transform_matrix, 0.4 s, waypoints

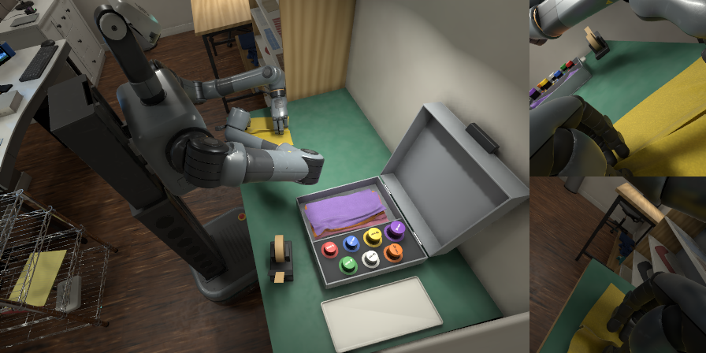R 314 198 778, 5 9 -99, 43 90 11, 14, tips 17 34 123, 25 65 125, 6 64 125, -13 40 67. L 444 106 778, -7 -14 -99, 42 89 -15, 11, tips 17 -35 122, 25 -62 124, 6 -62 124, -13 -41 64. Base. Camera 63 -652 1599, 20 56 -80, 86 -49 -13
right matrix: -0.901 0.432 0.049 0.314 0.434 0.896 0.093 0.198 -0.004 0.105 -0.994 0.778; gripper: 0.014; thumb: 0.017 0.034 0.123; index: 0.025 0.065 0.125; middle: 0.006 0.064 0.125; ring: -0.013 0.040 0.067
left matrix: -0.903 0.424 -0.068 0.444 0.429 0.893 -0.138 0.106 0.002 -0.154 -0.988 0.778; gripper: 0.011; thumb: 0.017 -0.035 0.122; index: 0.025 -0.062 0.124; middle: 0.006 -0.062 0.124; ring: -0.013 -0.041 0.064
base: 0.000 0.000 0.000

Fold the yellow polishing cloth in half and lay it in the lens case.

right matrix: -0.900 0.433 -0.053 0.314 0.436 0.892 -0.118 0.198 -0.004 -0.129 -0.992 0.778; gripper: 0.020; thumb: 0.016 0.028 0.124; ring: -0.013 0.040 0.066
left matrix: -0.903 0.425 -0.058 0.445 0.429 0.895 -0.122 0.107 0.000 -0.136 -0.991 0.781; gripper: 0.017; thumb: 0.017 -0.029 0.124; index: 0.025 -0.065 0.124; middle: 0.006 -0.065 0.124; ring: -0.013 -0.040 0.067
